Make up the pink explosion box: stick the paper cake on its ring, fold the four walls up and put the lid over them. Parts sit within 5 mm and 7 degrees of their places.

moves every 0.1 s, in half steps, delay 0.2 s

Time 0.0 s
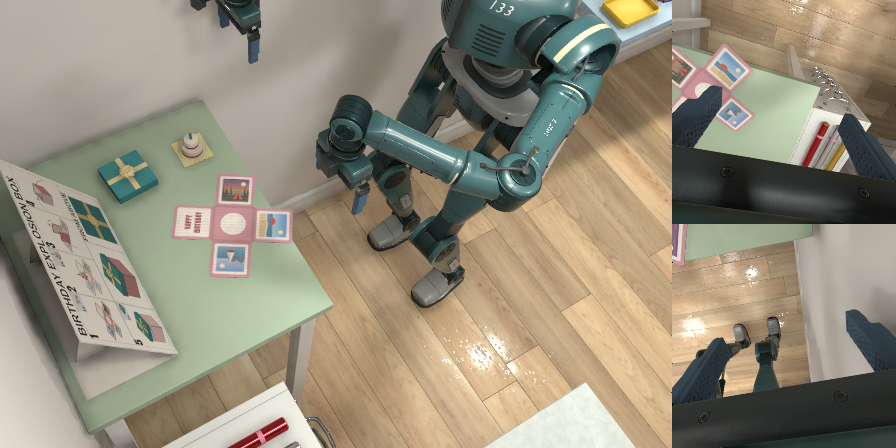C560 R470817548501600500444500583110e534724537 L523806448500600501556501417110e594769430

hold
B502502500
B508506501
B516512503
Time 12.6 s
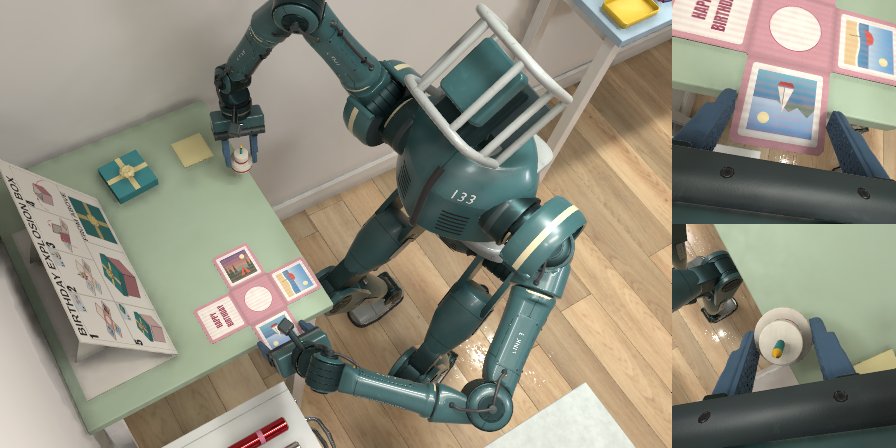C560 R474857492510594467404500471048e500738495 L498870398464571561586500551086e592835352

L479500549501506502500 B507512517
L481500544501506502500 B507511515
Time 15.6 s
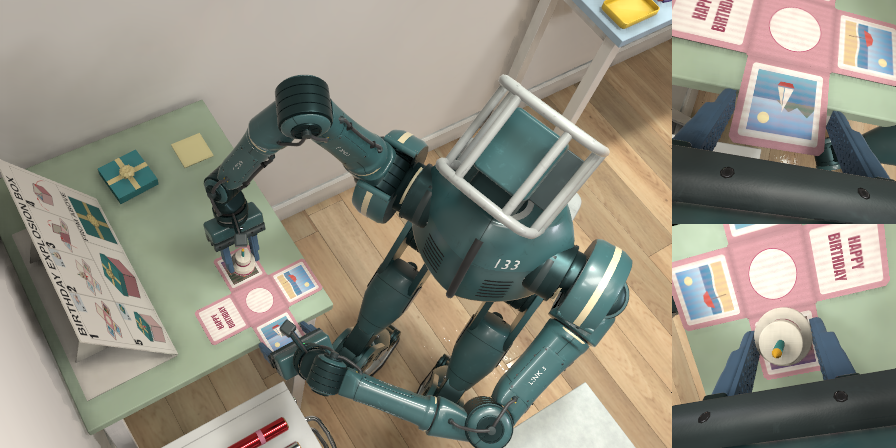C560 R478857432517594471414500449048e503738441 L499870397464571561586500551086e592836344

hold
R506500491 L511500481
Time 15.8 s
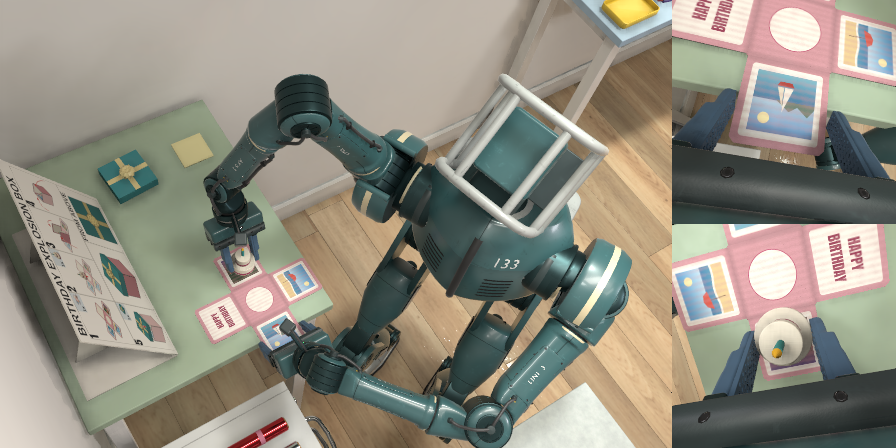C560 R478857432517594471414500449048e503738442 L499870397464571561586500551086e592836344

R511498483e511498476 L523500461
R515496476e517500463 L531500449
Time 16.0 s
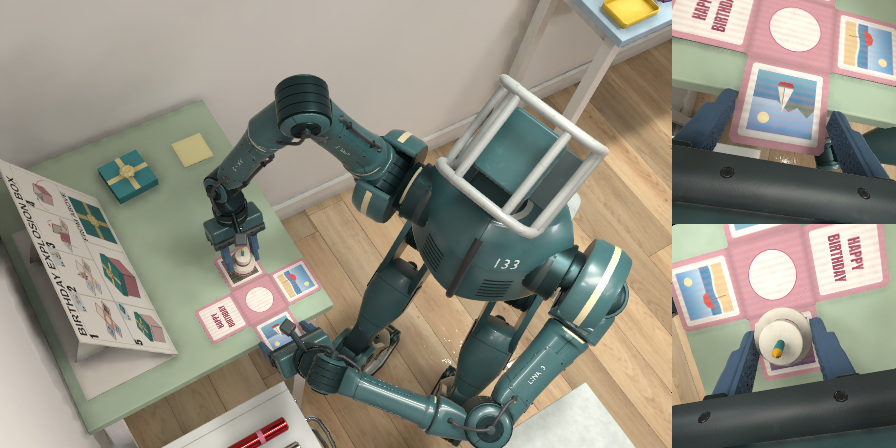C560 R479857431518594470414500449048e503738441 L500870396464571561586500551086e593836343

R516498470e517500467 L531500449
R520498468e520500465 L529500453
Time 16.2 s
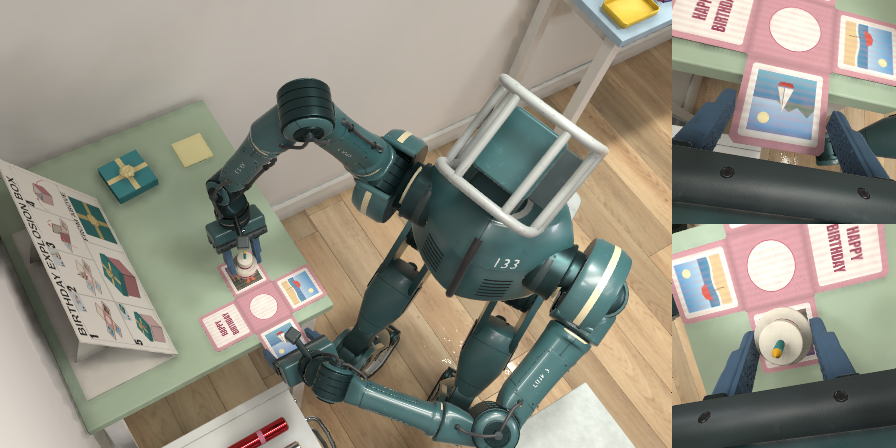C560 R480857429517594471414500449048e505738437 L503870390463571561586500551086e597836340

R521498467e525500458 L523500461
R520498465e527504454 L514500477
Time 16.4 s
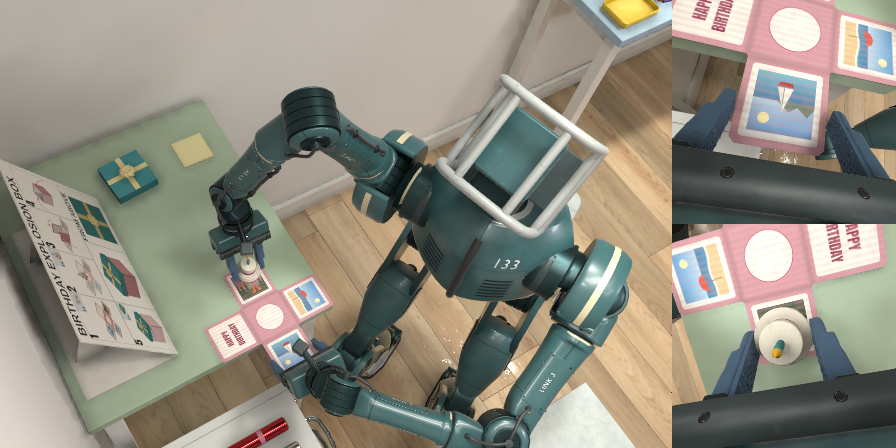C560 R482857425517594471414500449048e507738433 L506870385464571561586500551086e600836337

R520500465e528506451 L505500492500502500524
R521502467e528510451
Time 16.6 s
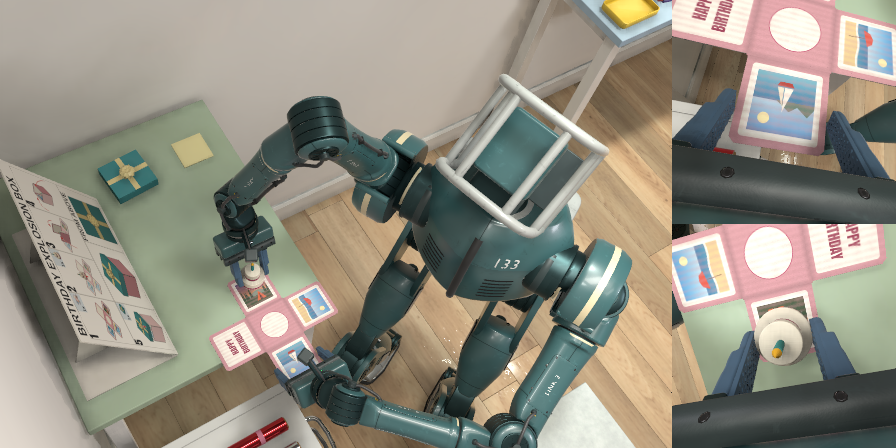C560 R484856421517594471414500449048e510738428 L508870382464571561586500551086e602836336

R520504465e529512453 L498502501503500501500
R520508465e526516452 L498510504512498507500
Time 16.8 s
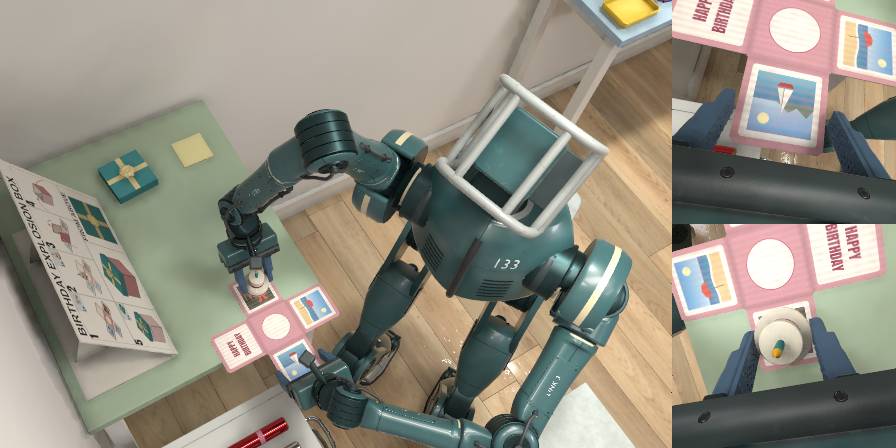C560 R487857418517594471414500449048e513739423 L508870382464571561586500550097e602836336

R521512467e526520452 L495516508523498514500
R520516468e524524453 L494518509530500516500
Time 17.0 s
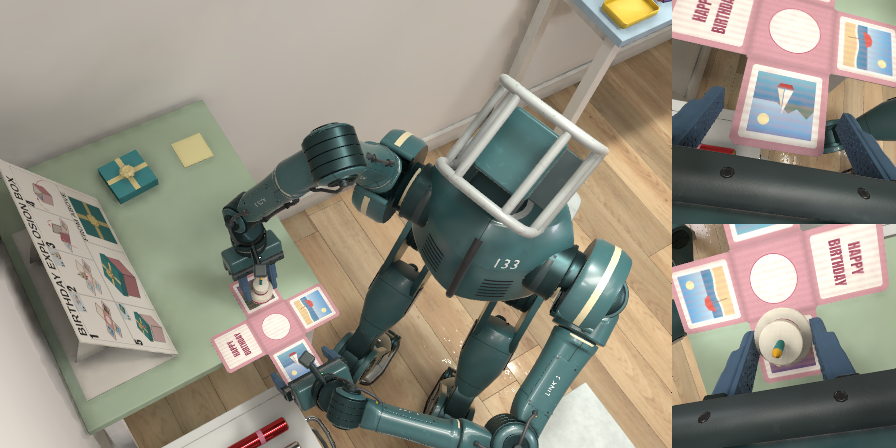C560 R489857414517594471414500449048e516741418 L508870383462567563586500551110e603838337

R518518469e521524455 L494518509531500518500
R516518473499500498500e513520468 L495518510531500518500
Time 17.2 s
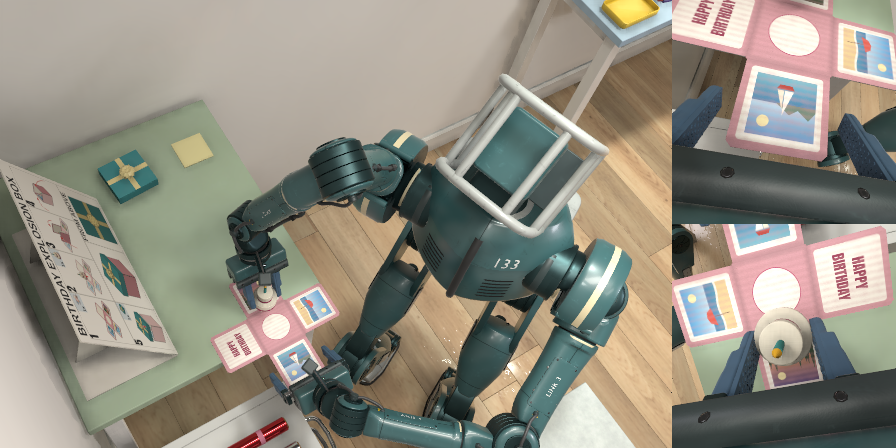C560 R491859410517594471414499449048e519743412 L507872383458557570586500551110e605844339

R515520476e506514480 L495518510531500518500
R511520481e504514483 L495516510530500516500
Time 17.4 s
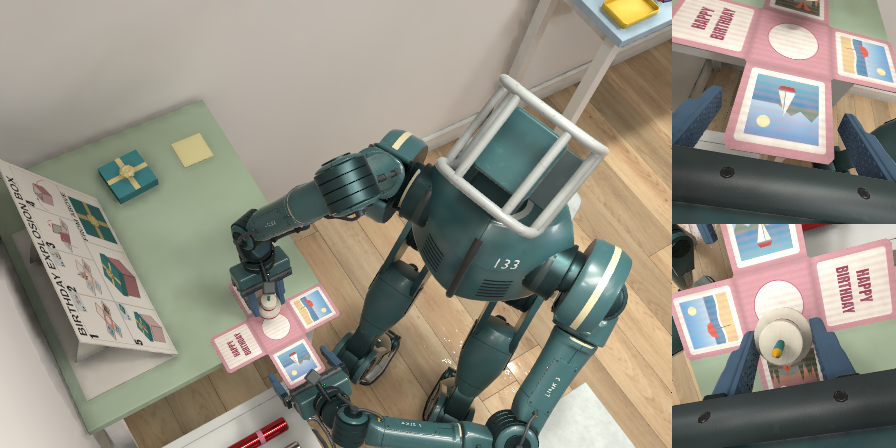C560 R493862407518594470414500449048e521746408 L507875385454543578586500551110e607849342

R509516485e505514482 L495516508528498518500
R508514487e507514481 L495516508528498518500
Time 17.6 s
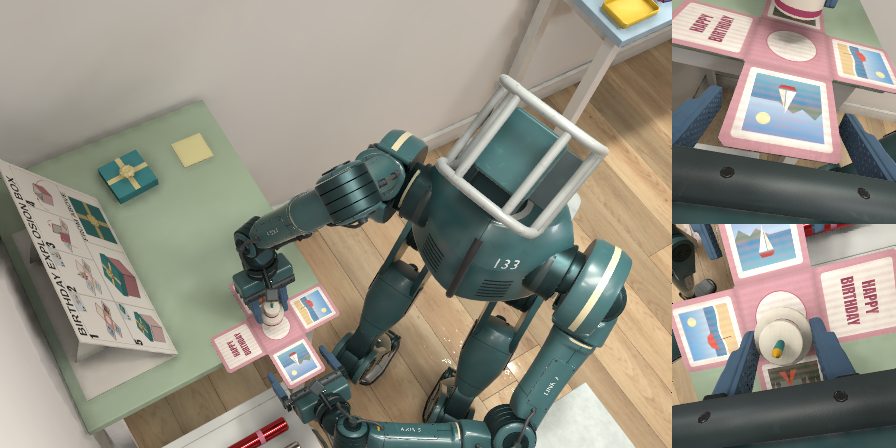C560 R494863405518594470414500449048e521747406 L506876385452534581586500551110e608854347

R506510491e508512483 L495516508531500518500
R502506496 L495516508530500516500
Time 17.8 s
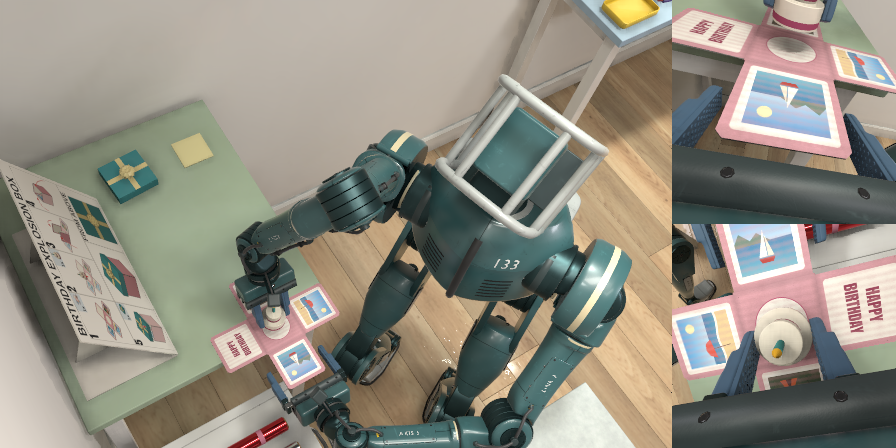C560 R495865404518594470414500449048e522749404 L506878386450522584586500552110e608858351

L497516507527500516500
L499510503517500511500
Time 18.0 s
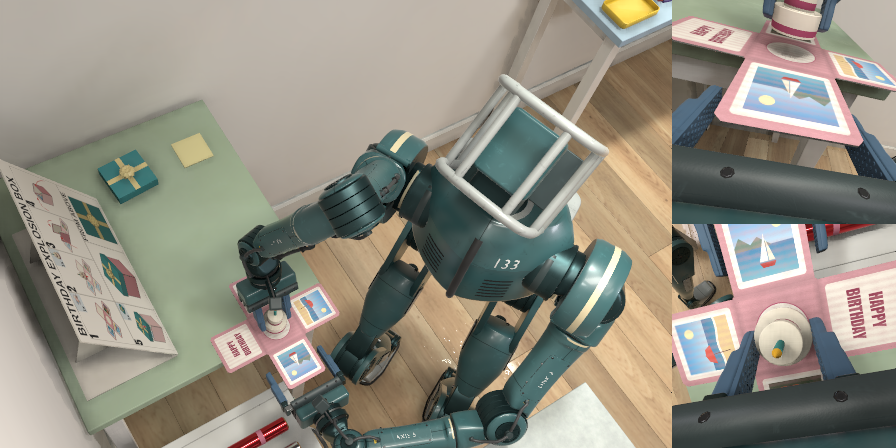C560 R495866403518594470414500449048e523750403 L505880387449509585586500552110e606860356

hold
L500500500
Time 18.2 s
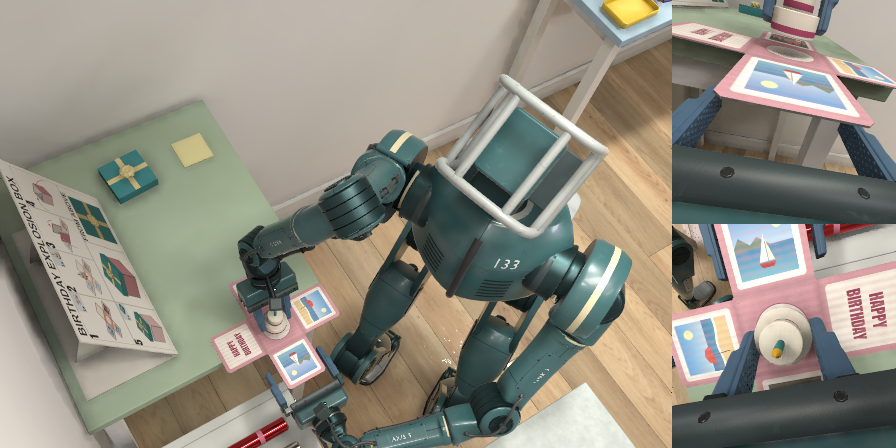C560 R495866403518594470414500449048e523750403 L505881387448500586586500552110e604861359

hold
R500502500 L498500501
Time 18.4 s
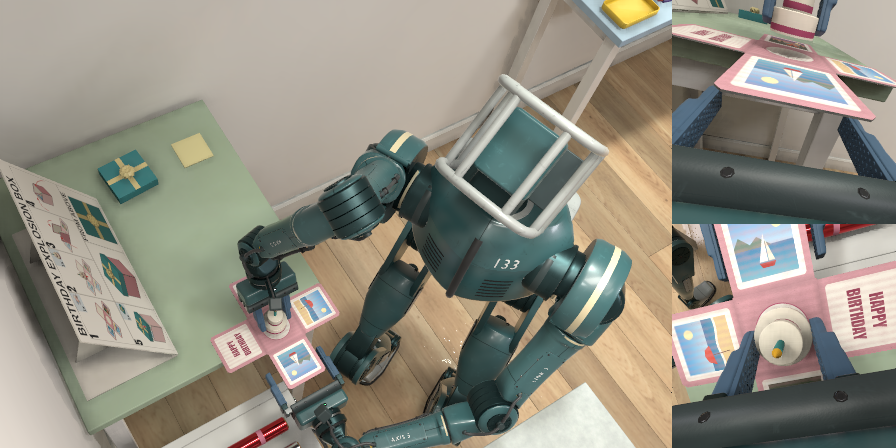C560 R495866403518594470414500449048e522750403 L505881387448500586586500552110e604861359

R503512501e501512487 L490500514
R507522500e501524476 L482500528
R506522501502498499500e499522479 L480500535
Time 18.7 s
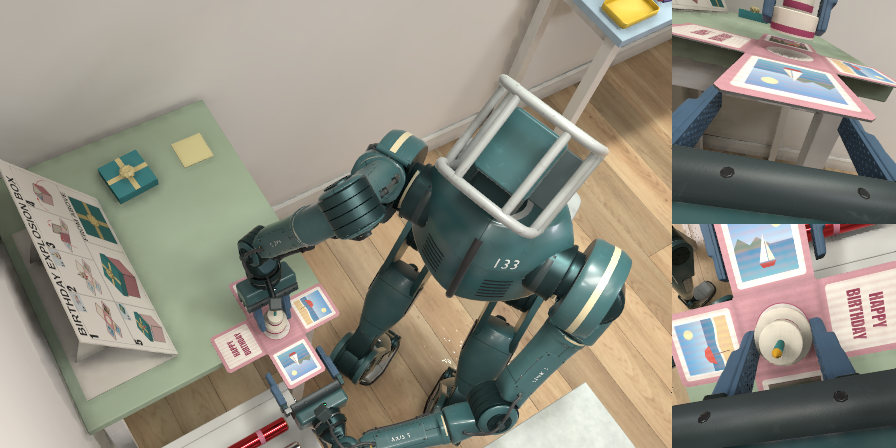C560 R495866403518594470414500449048e522751402 L505881387448500586586500552110e603861360

R503516501e496516486 L480498535
R500514500500500500500e495514489 L480500532
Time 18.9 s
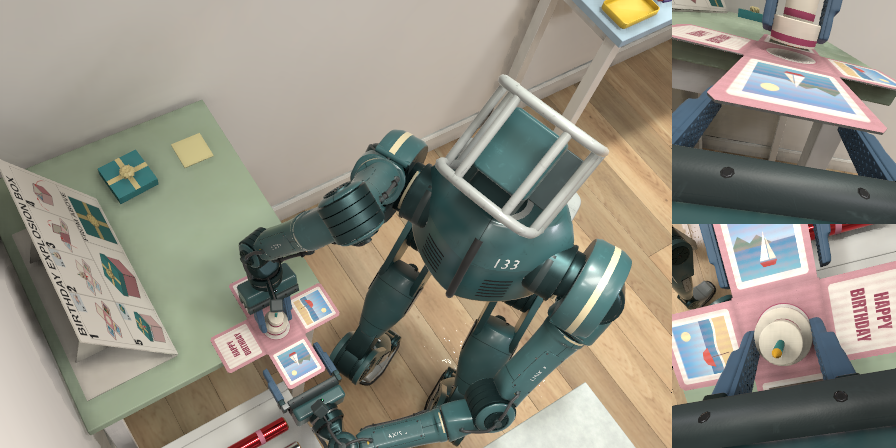C560 R496869403518594471415500448048e522754400 L502881392448500586586500552110e601861362

R500512500e496512491 L484500527500498500500
R500508500 L491500515
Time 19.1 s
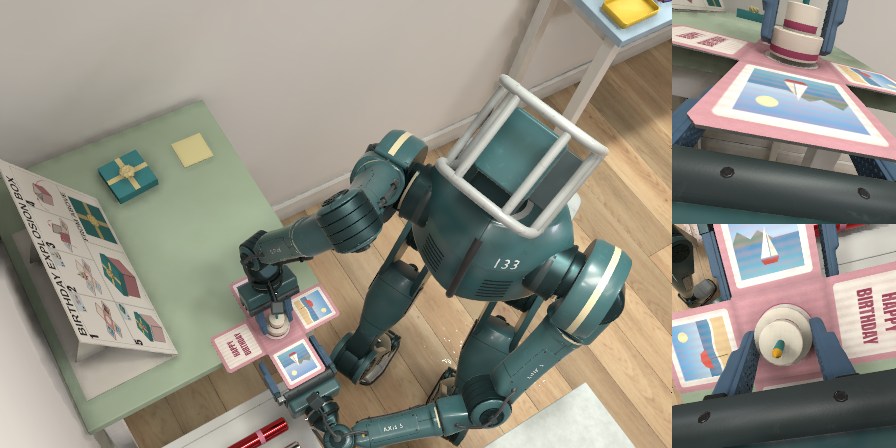C560 R496870403518594471415500448048e522755399 L500881395448500586586500552110e599860363

L496500505
hold
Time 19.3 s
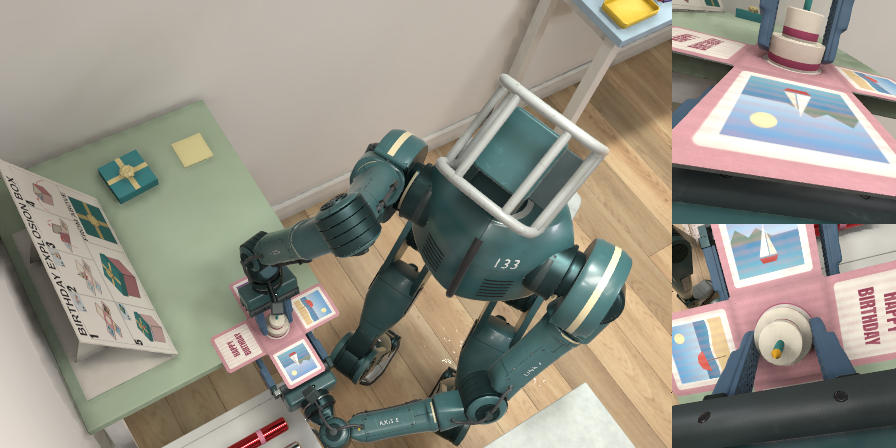C560 R496871403518594470414500448048e522756398 L499881397448500585585500552110e599860365

hold
hold
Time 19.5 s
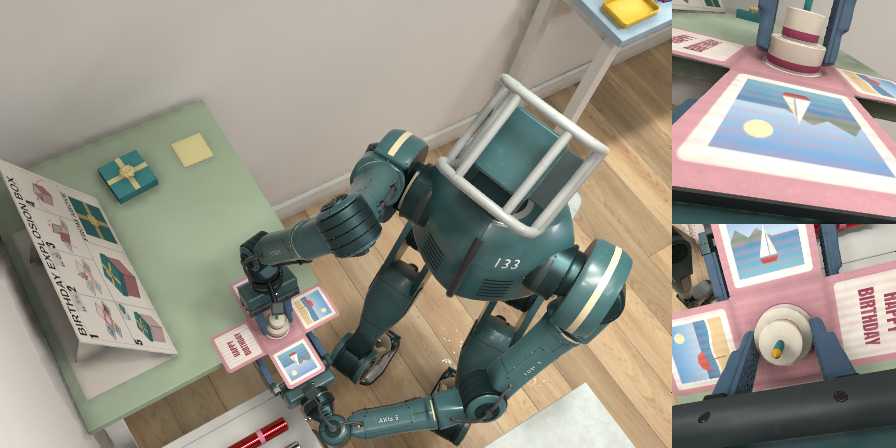C560 R496871403518594470415500448048e522756398 L499881398448500585585500552110e599860365

R500500500
R500494500 L500500500
hold
R500496500
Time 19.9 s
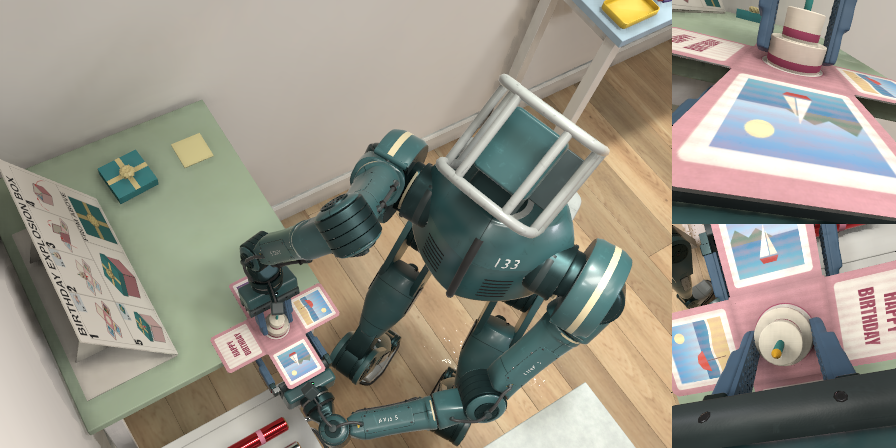C560 R496871403518594471415500448048e522755398 L498881398448500585585500552110e599860365

hold
hold
